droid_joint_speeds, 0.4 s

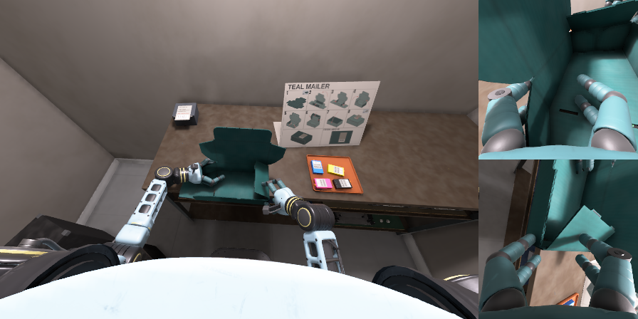R joints -36 -4 -11 134 11 -62 -19, 357 -97 877, 57 37 -73, 72 21 66, 62, tips 19 -40 131, 19 38 131, -19 36 131, -19 -37 131. L joints 1 15 -3 76 94 -67 -21, 466 116 837, 34 -90 -26, -93 -29 -22, 54, tips 19 35 131, 19 -35 131, -19 -35 131, -19 35 131. Torso joints 766. Base. Head 4 56. Camera 117 4 1454, 56 3 -83, 6 -100 0

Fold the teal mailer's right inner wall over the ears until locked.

[0.60, -0.04, -0.24, -0.24, -0.32, -0.89, -0.11, 0.34, -0.002, -0.004, 0.000, 0.000, 0.008, 0.000, 0.000, -0.001, 0.000, 0.000, 0.000, 0.000, 0.00, 0.00, 0.00, 0.00, 0.00, 0.00, 0.00, 0.55, 0.000, 0.000, 0.000, 0.000, 0.000, 0.000, 0.000, 0.000, 0.000, 0.000, 0.004, -0.002, 0.000, 0.000, 0.000, 0.000, 0.00, 0.00]
